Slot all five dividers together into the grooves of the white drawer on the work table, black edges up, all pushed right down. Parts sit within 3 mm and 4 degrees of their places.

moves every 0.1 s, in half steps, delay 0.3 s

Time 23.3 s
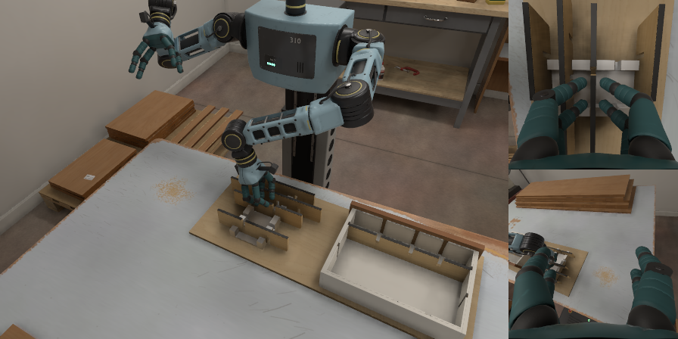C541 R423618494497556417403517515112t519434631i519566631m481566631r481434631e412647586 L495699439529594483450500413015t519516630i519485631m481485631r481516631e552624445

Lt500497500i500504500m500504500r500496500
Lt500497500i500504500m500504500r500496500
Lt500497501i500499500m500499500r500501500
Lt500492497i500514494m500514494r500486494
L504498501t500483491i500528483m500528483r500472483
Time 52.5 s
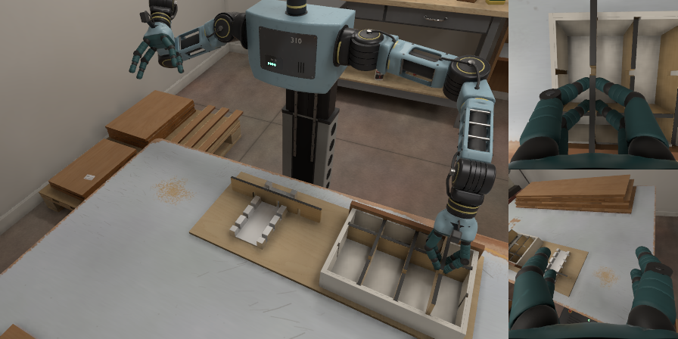C541 R424618494497556417403517515112t519434631i519566631m481566631r481434631e412647586 L599690376486594468413504550001t519508630i519491631m481491631r481508630e627621465

L500538503
L499554504
L499556502
L500548503
L500534503
L499518504
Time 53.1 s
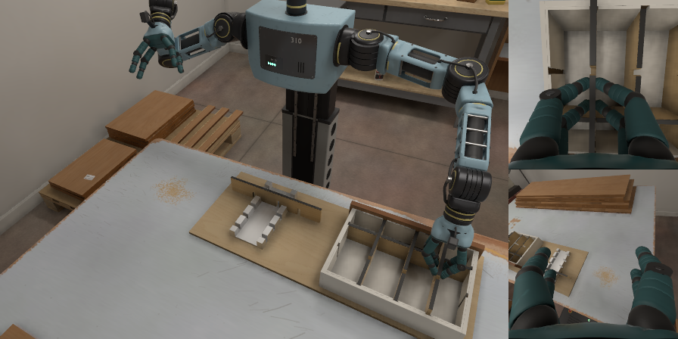C541 R424618494497556417403517515112t519434631i519566631m481566631r481434631e412647586 L599697376486594469413504550001t519508630i519491631m481491631r481508630e626622464

hold
hold
hold
L500498503t500483491i500530481m500529482r500473483
L500490503t500494497i500511495m500511495r500490495
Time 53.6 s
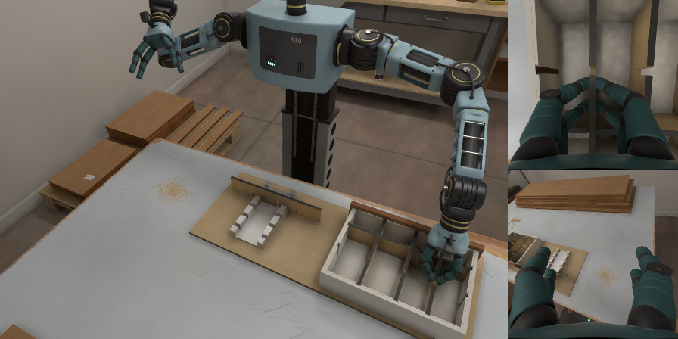C541 R424618494497556417403517515112t519434631i519566631m481566631r481434631e412647586 L599702376486594468413504550001t519508630i519491631m481491631r481508630e625623463

L500474503t500501500i500499500m500499500r500501500
L498454503t500503500i500497500m500497500r500503500
L493428507497496500500t500504500i500495500m500495500r500504500
L482410514496492502500t500509500i500491500m500491500r500508500
L457416535492480504500m500491500
L430434556488468506500t500506501i500495500m500495500
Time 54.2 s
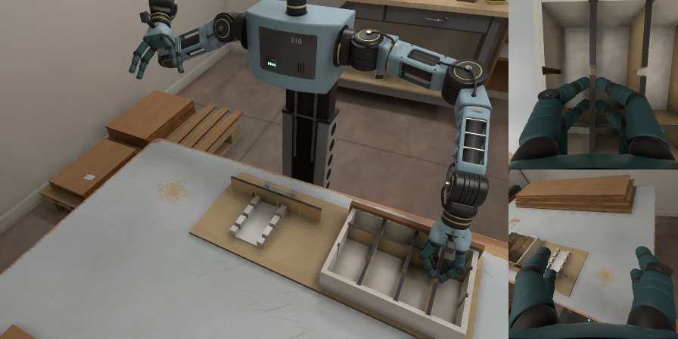C541 R424618494497556417403517515112t519434631i519566631m481566631r481434631e412647586 L598695376486594468413504549008t519511630i519487631m481487631r481511631e627622465

L411458569485460507500
L403474573485458507500
L400486576485458507500
L400492576485458507500
L400496576485456504500
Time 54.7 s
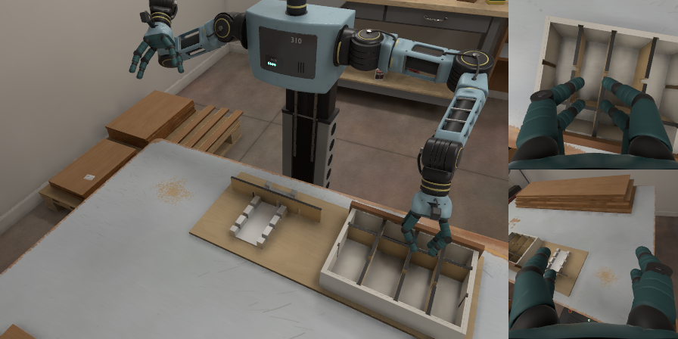C541 R424618494497556417403517515112t519434631i519566631m481566631r481434631e412646586 L584682387492590457404504528023t519519631i519480631m481480631r481519631e632620472

L399498575485456504500
L398498576488456503500e443508429
L396500578489454502500
L396498578493454500500
L396500578493454500500
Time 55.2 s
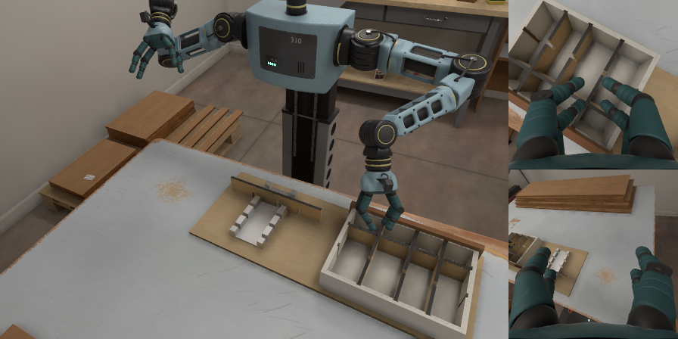C541 R424618494497556417403517515112t519434631i519566631m481566631r481434631e412646586 L564681402504584447400503498023t519519631i519480631m481480631r481519631e630620468

L395500577496454499500e366516415
L394500579498454499500e351514426
L394500579500452500500e340506441
L395500580502452501500e337492459
L396502578503454502500e342480477
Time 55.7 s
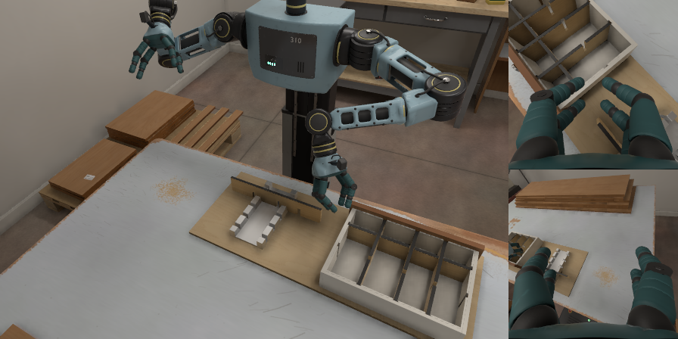C541 R424618494497556417403517515112t519434631i519566631m481566631r481434631e412646586 L539681420524581447408501460023t519519631i519480631m481480631r481519631e601624446

L396502578505454504500e345466492
L398508576504454505500e352464506
L400514576504454505500e360462522
L406524572504456508500e376468531
L416536565504460508500e385476540
